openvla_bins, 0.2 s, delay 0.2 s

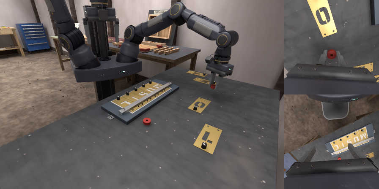R -166 -235 618, -1 88 48, 88 -23 42, 110. L 365 -44 725, -1 88 48, -40 -45 80, 29. Base. Camera 372, 0 -88 -48

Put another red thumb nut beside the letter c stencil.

128 128 128 128 128 128 255 87 117 142 129 85 105 2 128 128 128
